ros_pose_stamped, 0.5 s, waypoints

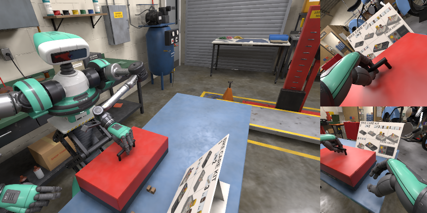R 451 -370 140, -3 63 -78, 95 26 18, 20, tips 15 29 124, 23 65 125, 7 64 125, -10 40 66, -21 39 60. L 525 -84 124, 39 -4 -92, -92 -4 -39, 0, tips 15 -53 119, 22 -53 125, 5 -40 118, -10 -43 56, -22 -42 51. Base. Camera 983 -445 663, -51 70 -49, 82 56 -5
right_pose: {position: {x: 0.4507, y: -0.3698, z: 0.1399}, orientation: {x: -0.548, y: -0.766, z: -0.264, w: 0.205}}
right_gripper: {position: 0.0202}
right_thumb: {thumb_x: 0.0147, thumb_y: 0.0292, thumb_z: 0.1243}
right_index: {index_x: 0.0234, index_y: 0.0645, index_z: 0.1251}
right_middle: {middle_x: 0.0066, middle_y: 0.0644, middle_z: 0.1254}
right_ring: {ring_x: -0.0099, ring_y: 0.0405, ring_z: 0.0658}
right_little: {little_x: -0.0214, little_y: 0.0388, little_z: 0.0596}
left_pose: {position: {x: 0.5249, y: -0.0835, z: 0.1241}, orientation: {x: -0.705, y: 0.680, z: -0.156, w: 0.123}}
left_gripper: {position: 0.0000}
left_thumb: {thumb_x: 0.0150, thumb_y: -0.0528, thumb_z: 0.1186}
left_index: {index_x: 0.0224, index_y: -0.0531, index_z: 0.1248}
left_middle: {middle_x: 0.0050, middle_y: -0.0399, middle_z: 0.1180}
left_ring: {ring_x: -0.0104, ring_y: -0.0434, ring_z: 0.0561}
left_little: {little_x: -0.0219, little_y: -0.0417, little_z: 0.0508}
base: {forward: 0.0000, left: 0.0000, turn_left: 0.000}

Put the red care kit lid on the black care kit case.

right_pose: {position: {x: 0.4493, y: -0.3693, z: 0.1406}, orientation: {x: -0.548, y: -0.767, z: -0.264, w: 0.205}}
right_gripper: {position: 0.0206}
right_thumb: {thumb_x: 0.0145, thumb_y: 0.0286, thumb_z: 0.1243}
right_index: {index_x: 0.0232, index_y: 0.0648, index_z: 0.1250}
right_middle: {middle_x: 0.0065, middle_y: 0.0649, middle_z: 0.1255}
right_ring: {ring_x: -0.0099, ring_y: 0.0405, ring_z: 0.0659}
right_little: {little_x: -0.0212, little_y: 0.0388, little_z: 0.0597}
left_pose: {position: {x: 0.5229, y: -0.0824, z: 0.1239}, orientation: {x: -0.705, y: 0.681, z: -0.155, w: 0.123}}
left_gripper: {position: 0.0002}
left_thumb: {thumb_x: 0.0191, thumb_y: -0.0716, thumb_z: 0.1074}
left_index: {index_x: 0.0196, index_y: -0.0361, index_z: 0.1167}
left_middle: {middle_x: 0.0050, middle_y: -0.0380, middle_z: 0.1171}
left_ring: {ring_x: -0.0105, ring_y: -0.0433, ring_z: 0.0560}
left_little: {little_x: -0.0214, little_y: -0.0417, little_z: 0.0509}
